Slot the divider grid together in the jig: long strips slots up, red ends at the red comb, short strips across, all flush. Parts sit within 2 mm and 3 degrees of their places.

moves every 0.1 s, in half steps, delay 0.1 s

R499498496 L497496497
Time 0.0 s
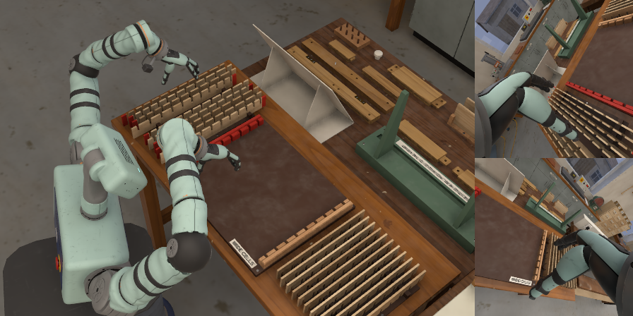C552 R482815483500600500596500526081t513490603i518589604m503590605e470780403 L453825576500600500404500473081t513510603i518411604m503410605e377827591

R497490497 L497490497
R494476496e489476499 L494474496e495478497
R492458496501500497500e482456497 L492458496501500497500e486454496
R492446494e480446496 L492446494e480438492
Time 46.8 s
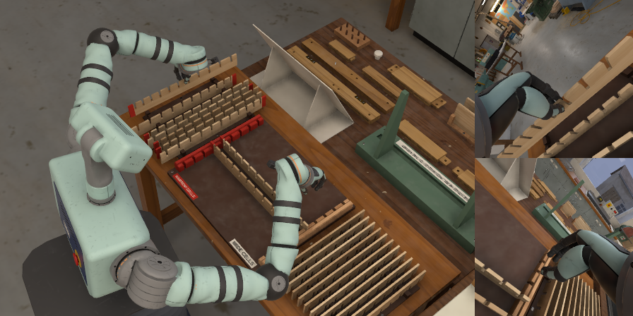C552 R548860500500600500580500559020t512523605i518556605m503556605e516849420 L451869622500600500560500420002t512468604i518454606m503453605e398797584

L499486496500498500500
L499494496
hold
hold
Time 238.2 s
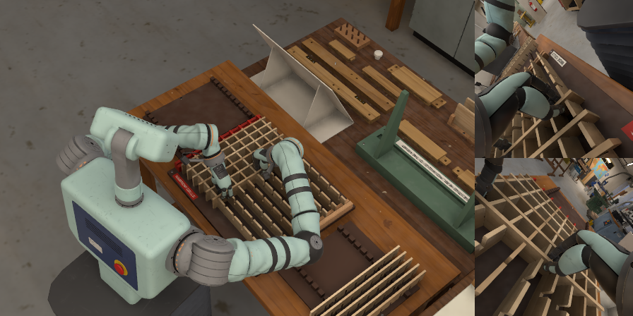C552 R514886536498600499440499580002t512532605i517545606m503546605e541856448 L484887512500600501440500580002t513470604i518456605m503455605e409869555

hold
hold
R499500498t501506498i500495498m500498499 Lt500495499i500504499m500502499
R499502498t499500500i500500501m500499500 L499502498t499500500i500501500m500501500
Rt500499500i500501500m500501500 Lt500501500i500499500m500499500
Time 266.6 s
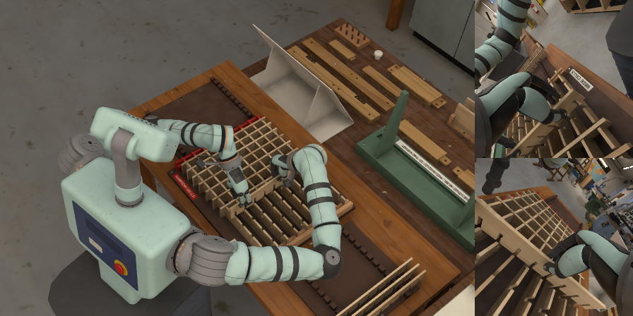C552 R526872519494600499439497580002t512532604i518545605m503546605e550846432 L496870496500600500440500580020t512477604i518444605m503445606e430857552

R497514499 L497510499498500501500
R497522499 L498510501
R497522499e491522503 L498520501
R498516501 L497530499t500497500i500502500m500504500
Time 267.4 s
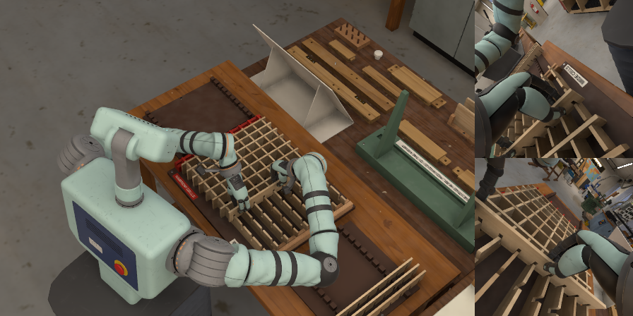C552 R526879519492600501442494582002t512532604i518545605m503546605e548851430 L496878496500600499440501580011t513473604i518448605m503451605e427864550

Lt500496500i500504500
Lt500496500i500505500m501500500
Lt500501500i500505500
Lt500501500i500505500
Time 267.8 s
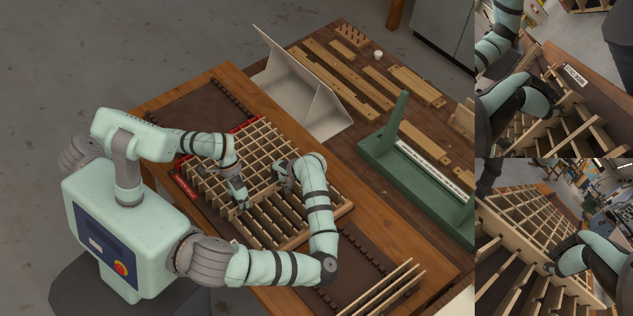C552 R526879519492600501442494582002t512532604i518546605m503546605e548851430 L496878496500600499440501580004t513470605i518453605m503453606e427864549

Lt500497499i500501499m500502499
Lt501491498i500502499m500503499
Lt501487496i499504498m500504499
Lt501488496i499506498
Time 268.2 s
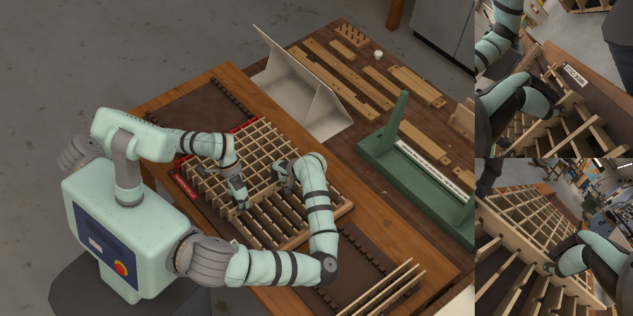C552 R526878519492600501442494582002t512532604i518546605m503546605e548851430 L496878496500600499440501580003t513469605i518454605m504454605e427864550

Li499507497m500505498
hold
hold
R498498501498500501500
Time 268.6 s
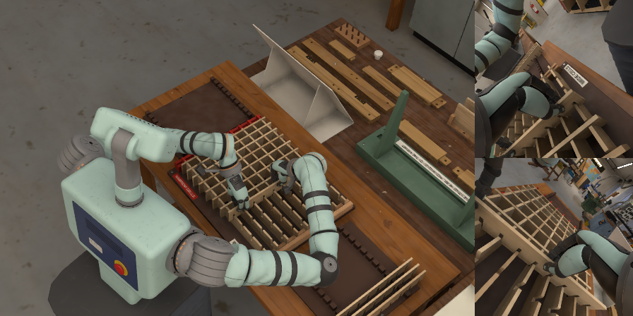C552 R526878519492600501442494582002t512532604i518545605m503546605e548851430 L496878496500600499440501580002t513469604i517455605m504454605e427864550

R498500501497500499500 L498500501
R496500501497500499500 L498500501497498499500
R496500501497500499500 L498502501
R498506501497500499500 L496506501497500499500
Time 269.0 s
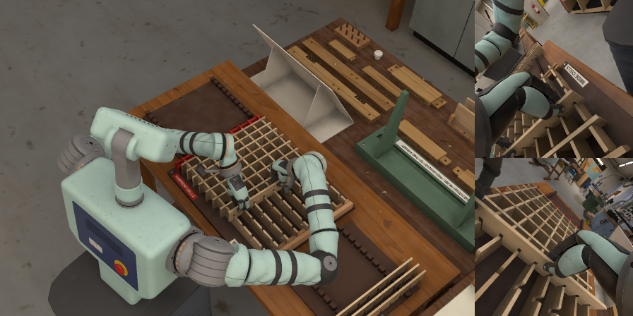C552 R526879519492600499442496582002t512532604i518545605m503546605e548851431 L496879496500600498440502580002t513469604i517455605m504454605e426865549

R497510499 L497510499
R497516499 L497516499
R497520499 L497520499
R497522499 L497524499
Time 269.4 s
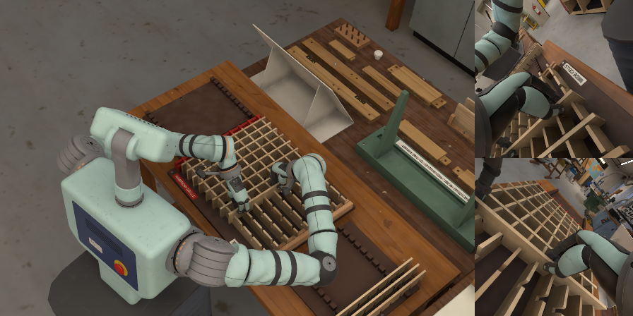C552 R526883519492600499442497582002t512532604i518545605m503546605e548852431 L496882496501600497440503580002t512469604i517455605m504454605e425867548

R497520499 L497522499
R497512499 L496512499e494514489
hold
hold
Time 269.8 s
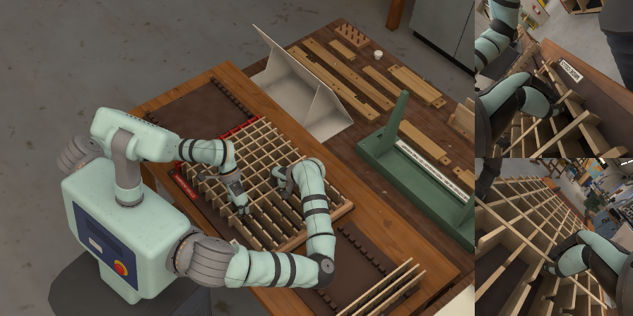C552 R526887519492600499442497582002t512532604i518545605m503546605e547855430 L496886496501600497440503580001t512469604i517455605m504454605e423870546

R498500501t502508497i499494498 L498500501t501492497i500504498m500504498
Rt501503499i500498499m500499499 Lt500497499i500501499m500501499
Rt500499500i500501500m500501500 L498500501t500501500i500499500m500499500
Rt500499500i500502500m500502500 Lt500501500i500499500m500499500
R498490501t500498500i500502500m500502500 L498490501t500502500i500498500m500498500
R497478499t500498500i500502500m500503500 L497478499t500502500i500498500m500497500
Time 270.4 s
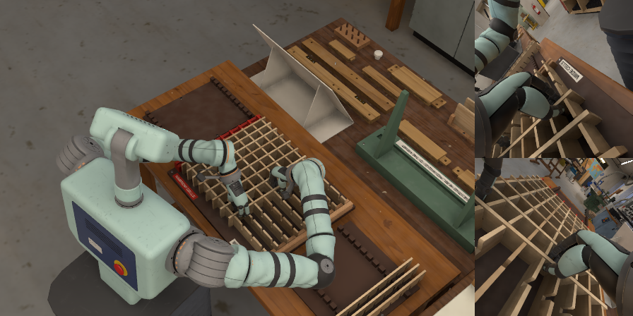C552 R526887519492600499442497582005t513530604i518547605m503548605e547855430 L496887496501600497440503580004t512470604i517453605m503453605e423870546

R499464496t500497500i500503500 L499462496t500503500i500497500m500497500
R504458488t500498500i500503500m500503500 L502448493i500497500m500496500
R516462472t500499500 L508434485502500499500t501505500i500494500m500494500
R532470456499498498500 L515426474503500501500e550448505
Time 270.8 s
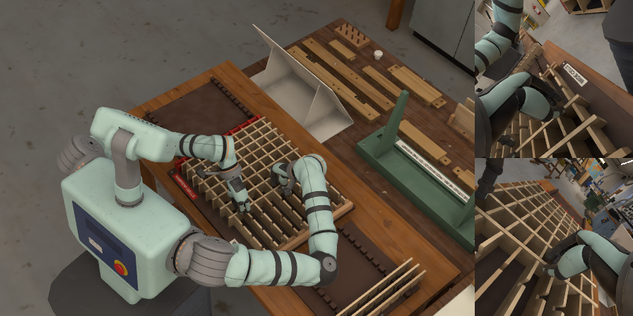C552 R527881518492600499442497582010t512527604i518550605m503551605e548851430 L497879496501600497440503580010t512473604i517450605m503450605e426866549

R546482436i500501500 L521426468503500501500i500496500e556446496
R557492422501500497500 L524432465503500501500e554446491
R560496419 L517450473
R559496417499498498500 L507468483
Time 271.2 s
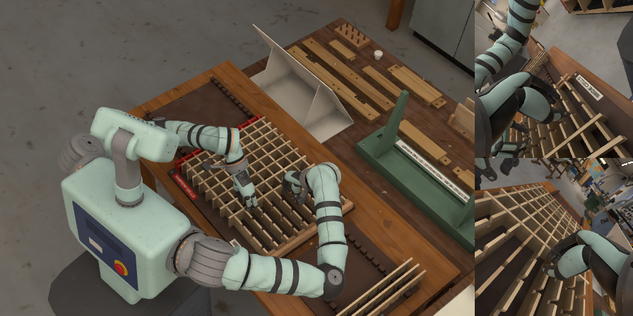C552 R535877508494600499442497581012t512527604i518551605m503552605e551847417 L501866491500600499440500580019t513477604i517445605m503445605e438853548

R558496420 L500484494
R558496420
R560496419499500496500
R561498417
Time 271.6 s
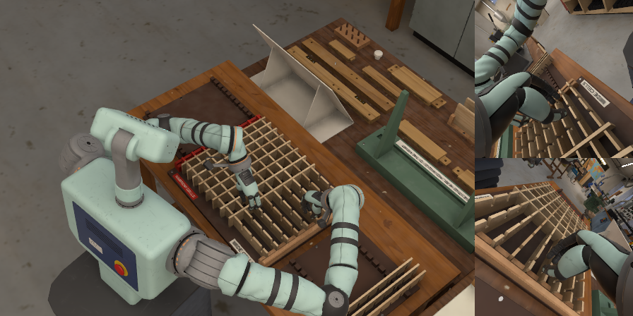C552 R550877487495600500441497581012t512527604i518551605m503552605e550842401 L503860488500600500440500580019t513477604i517445605m503445605e440850548

R561498417499498498500 L497498499502500499500
R561496417499498498500e486486458
R561496417
R559498417499500496500
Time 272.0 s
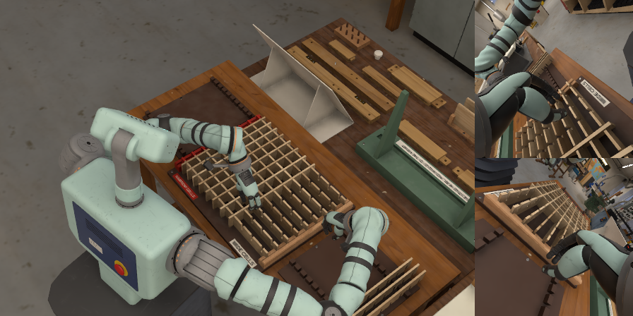C552 R564876469497600500441498580012t512527604i518552605m503552605e547837389 L503860487500600500440500580019t513477604i517445605m503445605e441850548

R559498417
R559498417497498497500
R559498417
R557500422499500498500
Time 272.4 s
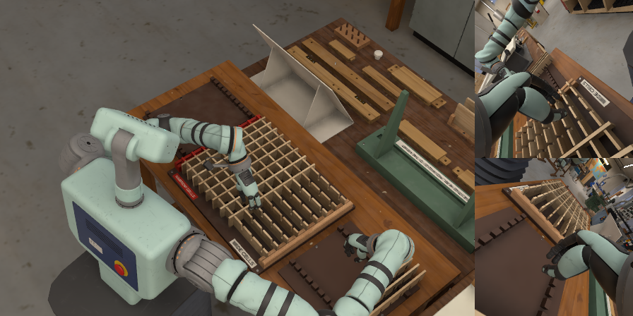C552 R578876451499600500440499580012t512527604i518552605m503552605e544833382 L503860488500600500440500580019t513477604i517445605m503445605e440850548

R546510434499500498500
R532520451
R518522473
R507518489499500498500
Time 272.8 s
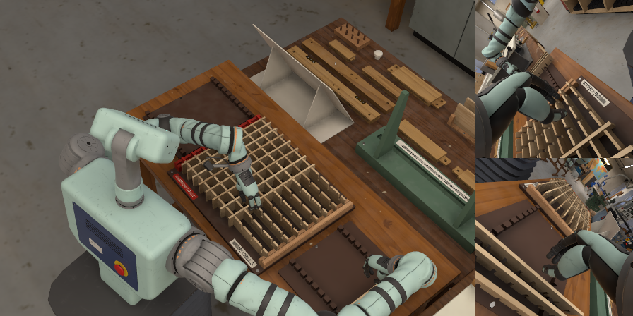C552 R588879437499600500440499580012t512527604i518552605m503552605e544833381 L503860487500600501440500580019t513477604i517445605m503445605e440850548

R499508496
hold
hold
hold
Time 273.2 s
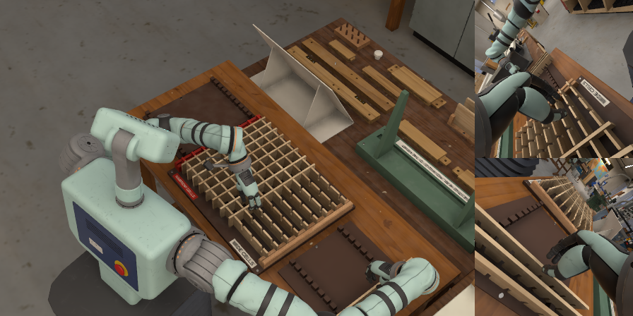C552 R589882436500600500440500580012t512527604i518552605m503552605e544834382 L503860488500600501440500580019t513477604i517445605m503445605e440850548

R495510497
R495524497497500499500
R495526497
R497520499t500502500i500497500m501497500
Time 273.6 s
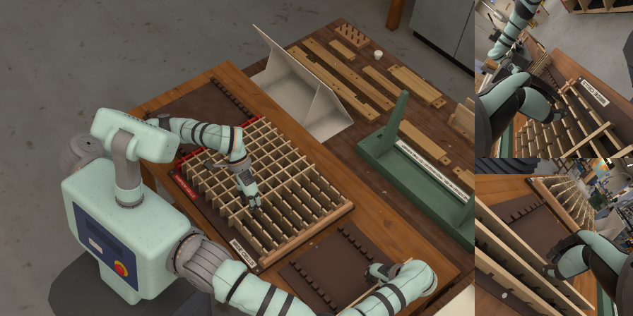C552 R589885435500600500440500580012t512527604i518552605m503552605e544836382 L503860488500600501440500580019t513477604i517445605m503445605e440850548

R497512499t500504500i500495500m501495500
R496506499t500504500i500495500
Rt500504500i500495500m500495500
Rt500504500i500494500m500495500
